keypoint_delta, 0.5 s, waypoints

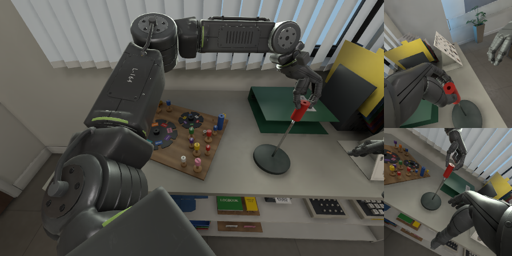R 378 305 175, -18 98 1, 8 0 100, 81, tips 13 -10 103, 18 89 104, 3 90 105, -11 90 102, -24 88 86. L 322 276 373, 8 93 -35, -98 1 -20, 19, tips 13 -22 104, 20 -53 105, 5 -55 105, -9 -36 47, -18 -35 43. Base. Head 49 45. Camera 553, 0 71 71, 100 0 0

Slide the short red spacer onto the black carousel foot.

R500500500t500500500 L500515499514500504485500498t501485496i499508498m500509497r500500500l500501501 B500500500 E499500
